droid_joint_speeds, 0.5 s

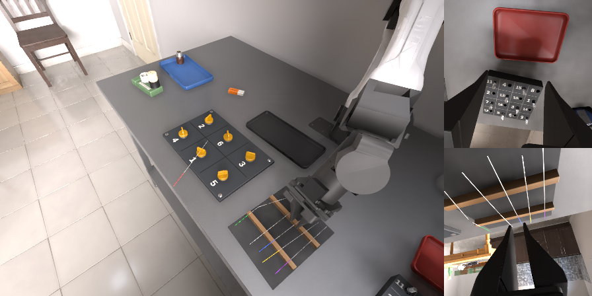R joints 20 1 122 22 105 22, 416 -203 61, 61 -6 -79, 12 99 2, 15. L joints 46 16 83 79 89 44, 259 48 138, 2 -4 -100, 4 100 -3, 75. Camera 646 -159 496, -40 -52 -75, -78 62 -1

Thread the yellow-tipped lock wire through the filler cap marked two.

[0.15, 0.10, 0.04, -0.02, 0.09, 0.15, 0.81, 0.00, 0.00, 0.00, 0.00, 0.00, 0.00, 0.00]
